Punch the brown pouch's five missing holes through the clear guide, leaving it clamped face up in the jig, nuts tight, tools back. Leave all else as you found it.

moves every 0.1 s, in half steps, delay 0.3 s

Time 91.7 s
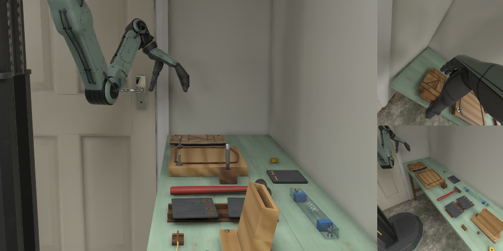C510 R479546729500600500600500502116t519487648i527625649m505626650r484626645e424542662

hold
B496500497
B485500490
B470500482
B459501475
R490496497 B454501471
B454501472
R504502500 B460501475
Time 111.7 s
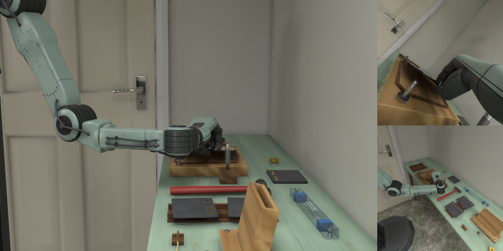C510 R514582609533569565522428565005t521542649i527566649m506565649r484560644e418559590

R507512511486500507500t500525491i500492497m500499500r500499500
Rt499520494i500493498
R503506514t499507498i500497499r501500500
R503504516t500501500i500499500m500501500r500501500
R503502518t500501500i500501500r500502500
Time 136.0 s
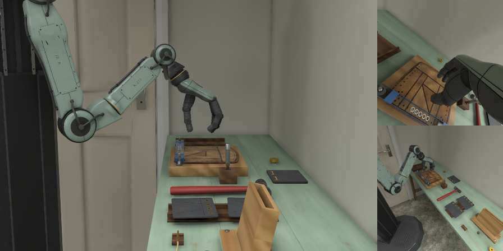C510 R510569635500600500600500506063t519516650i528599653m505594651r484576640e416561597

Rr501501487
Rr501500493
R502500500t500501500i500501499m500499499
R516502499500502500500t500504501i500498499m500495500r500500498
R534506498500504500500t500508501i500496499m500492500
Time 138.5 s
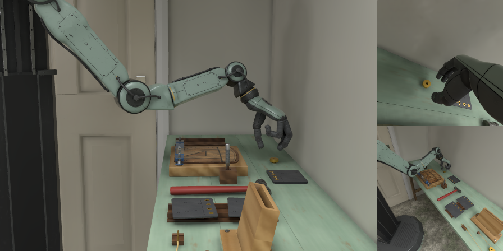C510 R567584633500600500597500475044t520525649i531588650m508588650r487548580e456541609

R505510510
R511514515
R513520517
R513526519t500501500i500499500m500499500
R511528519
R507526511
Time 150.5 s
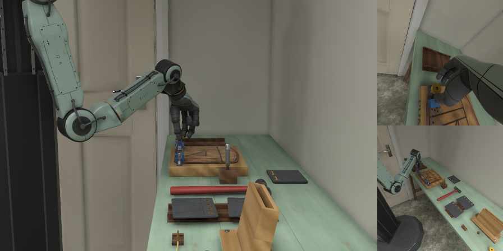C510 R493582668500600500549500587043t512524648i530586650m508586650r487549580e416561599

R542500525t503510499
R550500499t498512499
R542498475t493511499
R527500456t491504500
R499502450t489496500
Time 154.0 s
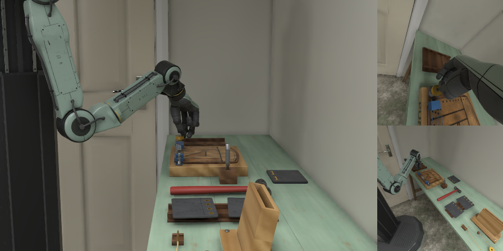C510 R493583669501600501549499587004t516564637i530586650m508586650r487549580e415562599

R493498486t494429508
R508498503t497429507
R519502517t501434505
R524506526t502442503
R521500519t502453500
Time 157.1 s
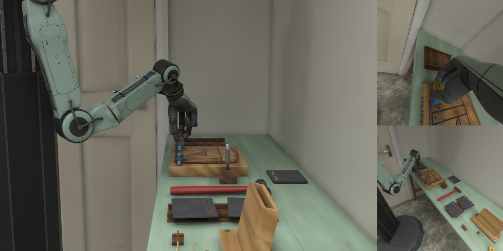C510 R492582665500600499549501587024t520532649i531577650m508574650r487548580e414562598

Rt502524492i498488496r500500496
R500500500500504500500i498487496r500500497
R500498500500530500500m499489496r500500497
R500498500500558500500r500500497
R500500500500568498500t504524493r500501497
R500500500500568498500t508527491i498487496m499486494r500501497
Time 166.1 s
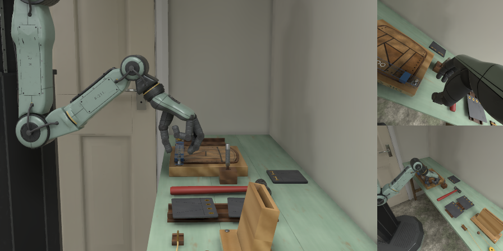C510 R493576582500600500600500490044t519525649i531588650m508588649r487548580e390564589

R501502392498514500500
R502502384498514500500
R502500378498516500500
R504500376498518500500
R504500374498516500500
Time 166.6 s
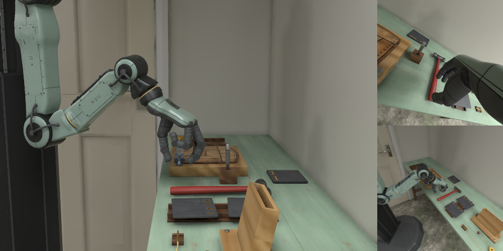C510 R494576553500600500598500478044t519525649i531588650m508588649r487548580e397564587

R502500374498516500500
R502500374498518500500
R504498374498518502500
R504498374498516502500
R504500374498516500500
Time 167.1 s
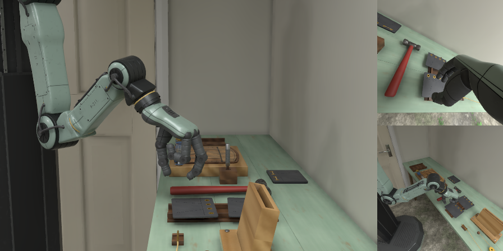C510 R494577519500600501593500464044t519525649i531588650m508588649r487548580e409562575

R504500374496516500500
R502500374496516500500
R504500374498518500500
R504498374498518500500
R504498378496516500500
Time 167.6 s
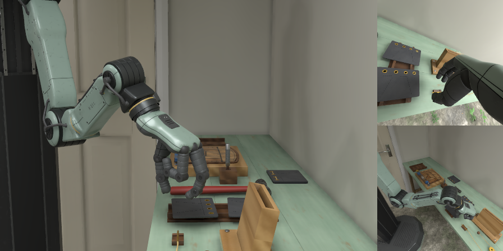C510 R495577483500600501586501449044t519525649i531588650m508588649r487548580e420556556

R506500384496516498500
R505500392498514498500
R504500404498512500500
R505504420496510500500
R506518446496508500500
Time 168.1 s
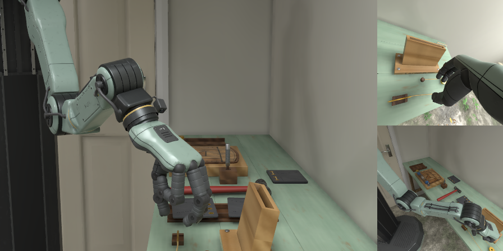C510 R495577449500600501577501437044t519525649i531588650m508588649r487548580e427544535

R504528470
R505526490
R504518498
hold
R502502502
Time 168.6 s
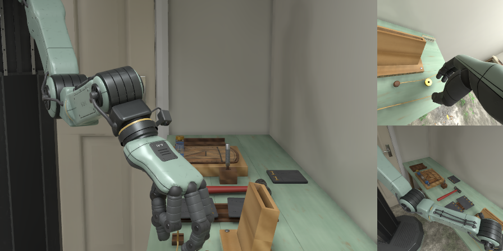C510 R495581430500600501572501431044t519525649i531588650m508588649r487548580e430533523

R502500502
hold
R502502500500504500500t500501500i499499500m500499500
R506504500500510500500t501504500i499498500r500500499
R510508501500518500500t500501500i500499500m500500501r500500501
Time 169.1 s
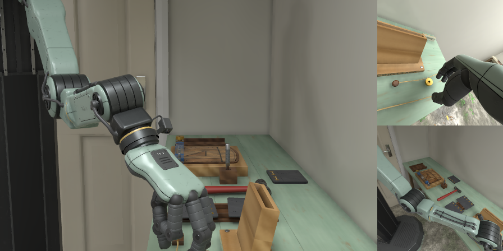C510 R496583430500600500572500431044t519525649i531588650m508588649r487548580e430533523

R516514499500528500500m500499500r500500501
R520520499500536500500m500499500
R524522500498544500500t500499500
R526522500498546500500t500501500i500499500r500500499
R522524499498538500500t500504500i500497500m500499500r500500498
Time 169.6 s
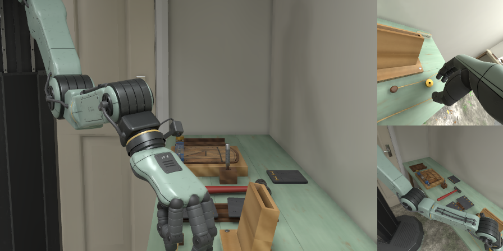C510 R498585429500600500561500421042t519527649i531586650m508588650r487548580e433533525

R514524499498526500500t500501500i500499500r500500499
R506524498500514500500t500499500
R502522500r500500501
R500516500
R500514500
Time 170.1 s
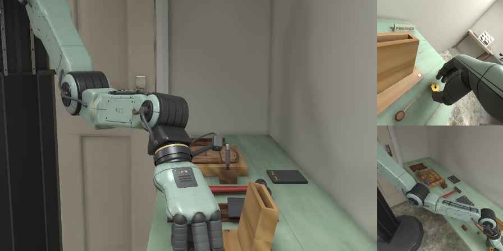C510 R504592429500600499529499404038t520528649i531585650m508586650r487548579e440531527

R500512500
R500510500t500503500i500497500m500498500
Rt500505500i500495500m500496500
Ri500495500m500496500
Rt500505500i500495500m500496500
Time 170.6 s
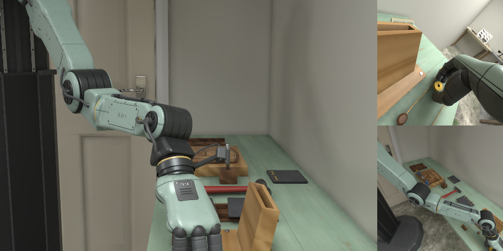C510 R504597429500600500527500404040t519526649i531585650m508586650r487548580e441530526

Rt500505500i500495500m500496500
R500504500t500505500i500495500m500496500
Rt500506500i500494500m500496500
Rt500506500i500494500m500496500
Rt500502499i500499499m500496500
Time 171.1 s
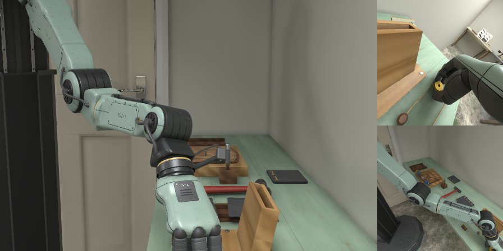C510 R504597429500600500527500404030t519530649i531578650m508580650r487548580e441530526

Ri499500499m500496500
Rt501505499i499497499m501500500
Rt501511498i499494499m500499499r500500499
Rt501517496i499491498m500496498r500500496
Rt502519495i499490497m499494497
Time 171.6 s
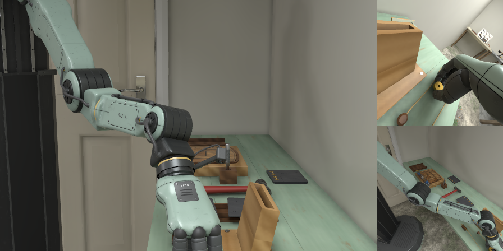C510 R504597429500600500527500404024t519532649i531575650m508575650r487548580e441530526

R500504500m500493497r500500496
Rr500500497
Rr500500497
Rr500501497
hold
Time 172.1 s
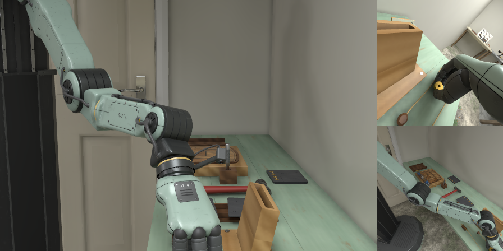C510 R504597429500600500527500404021t519534649i532573650m508575649r487548576e441530526

R500498500r500501497
R500488500
R500472504r500501497
R499456512500498500500
R498452524500492500500
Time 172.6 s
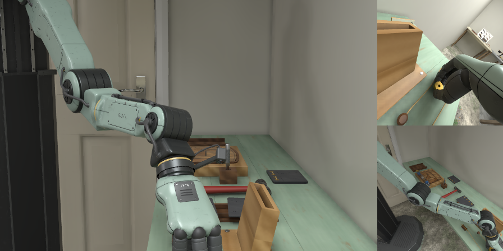C510 R504597429500600500527500404021t519534649i532573650m508575649r487550571e441530526

R497462542500486500500t503517496r500501499
R496476562500480502500
R495486578500472502500
R494492592502468500500
R493494604502466500500
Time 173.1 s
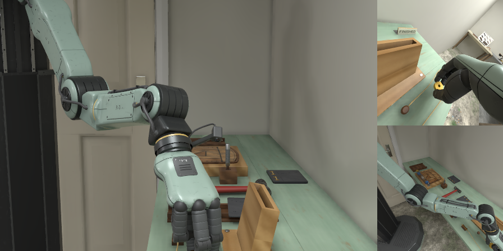C510 R504587433500600499531499405021t519534649i532573650m508575649r487551568e438536531

R493494612502462500500
R494494622502458500500
R494494628502456502500
R491494630502456502500
R491494630504456500500
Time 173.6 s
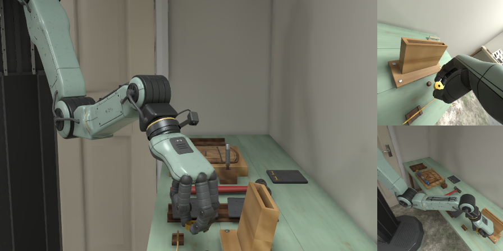C510 R502584461500600499560499420021t519534649i532573650m508575649r487551568e428550548

R491494632504456500500
R491492632502454502500
R491492630502454502500
R493494630504456500500
R493494630504456500500
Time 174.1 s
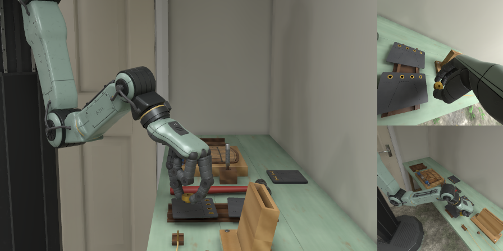C510 R500582493500600498585499447021t519534649i532573650m508575649r487551568e417559566

R491492630504456502500
R491492630504456502500
R493494630502456500500
R493494630502456500500
R491492632504454502500
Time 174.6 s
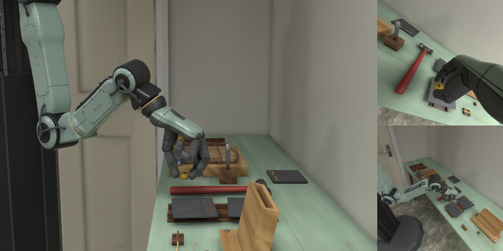C510 R497579529500600498599499487021t519534649i532573650m508575649r487551568e408563579

R491492632504454500500
R493492630504456500500
R494492628502456500500
R494494622502458500500
R493496604504464502500
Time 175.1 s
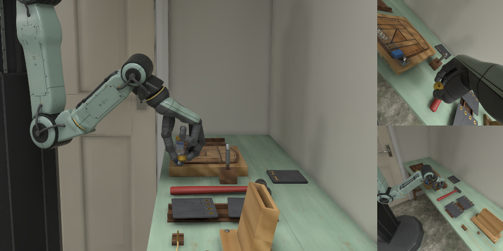C510 R495577565500600498596501529021t519534649i532573650m508575649r487551568e401564586

R495502578504474500500
R499514542504486500500
R501520516502494500500
R500512504t504517495
hold
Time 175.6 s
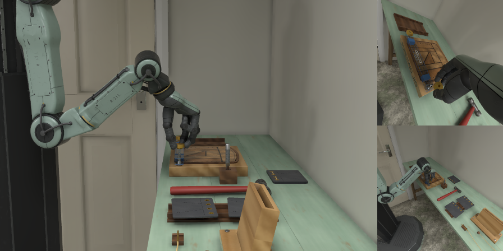C510 R493575598500600498577501563021t519534649i532573650m508575649r487551568e401564587

hold
R500502500
R498504502
R498506502
R498508500
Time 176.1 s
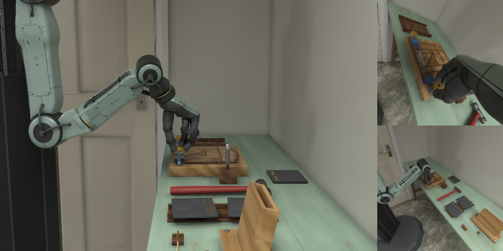C510 R493578601500600499576501565021t520534649i532573650m508575649r487551568e399564587

R500506500
R500502502
hold
R498500500
hold
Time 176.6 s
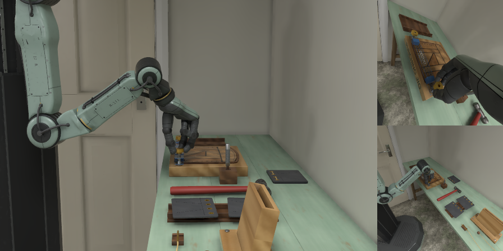C510 R492580601500600499576500565021t520534649i532573650m508575649r487551568e398564588

R498500498
R500500496
R502500498
R504500500
R504500502
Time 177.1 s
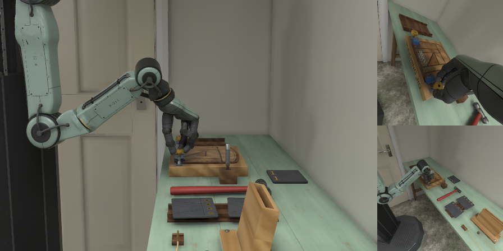C510 R492580601500600499576500565021t520534649i532573650m508575649r487551568e398564588

R502500504t502517496
R498500506
R496500504
R496500502
R498504500
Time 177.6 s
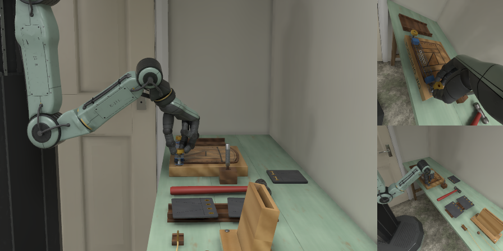C510 R493580601500600499576501565021t520534649i532573650m508574649r487551568e398564588

R500508498
R502508498
R500506500
hold
R500502500
